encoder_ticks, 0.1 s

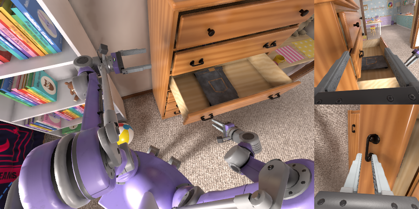R joints 19 15 152 41 68 16, 375 -177 113, 45 45 -77, 55 54 64, 21. L joints 50 -10 114 92 96 82, 350 260 450, 70 -71 -7, -72 -70 -4, 80. Torso joints 284. Camera 13 29 832, 39 20 -90, 47 -89 0
2264,2214,3780,2514,2821,2228,21,2622,1931,3345,3090,3141,2982,80,284

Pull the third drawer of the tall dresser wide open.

2323,2129,3712,2535,2858,2178,61,2621,1931,3344,3089,3140,2982,80,284
